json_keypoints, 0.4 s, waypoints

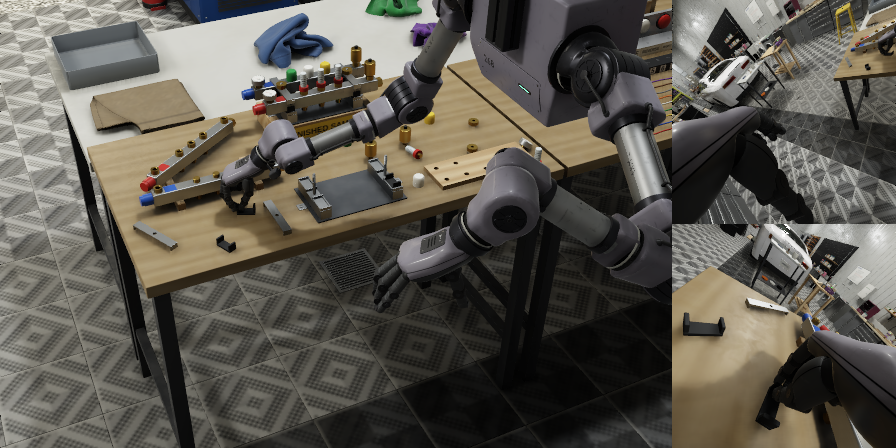R 490 -495 23, 6 -3 -100, 92 -40 7, 1, tips 15 38 124, 21 54 126, 5 54 125, -11 40 65, -27 38 58. L 480 400 458, 0 0 -100, -82 57 0, 96, tips 15 12 123, 26 -105 124, 5 -106 125, -16 -106 122, -40 -102 103. Base. Camera 984 1223 1335, -32 -72 -61, -91 41 -1
{"right": {"points": [482.8, -491.0, 142.6, 480.4, -490.9, 22.1, 499.5, -499.2, 23.6], "thumb": [15.1, 38.4, 124.4], "index": [21.0, 54.2, 125.6], "middle": [5.0, 54.4, 124.9], "ring": [-11.3, 39.8, 64.7], "little": [-27.1, 37.6, 58.3]}, "left": {"points": [480.3, 400.2, 578.0, 432.5, 433.1, 458.0, 527.6, 366.6, 458.0], "thumb": [15.0, 12.0, 123.1], "index": [25.9, -105.4, 124.4], "middle": [5.0, -106.2, 125.3], "ring": [-16.1, -106.3, 121.7], "little": [-39.7, -102.0, 103.2]}, "base": [0.0, 0.0, 0.000]}

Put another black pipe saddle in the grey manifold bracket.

{"right": {"points": [482.7, -491.1, 145.5, 480.8, -491.1, 25.1, 499.1, -499.0, 26.5], "thumb": [17.0, 55.4, 117.5], "index": [20.0, 45.1, 121.6], "middle": [5.0, 46.4, 120.9], "ring": [-11.3, 39.8, 60.7], "little": [-27.1, 37.6, 54.8]}, "left": {"points": [480.3, 400.2, 578.1, 432.6, 433.1, 458.0, 527.6, 366.6, 458.1], "thumb": [15.0, 11.9, 123.1]}, "base": [-0.4, 0.0, 0.000]}
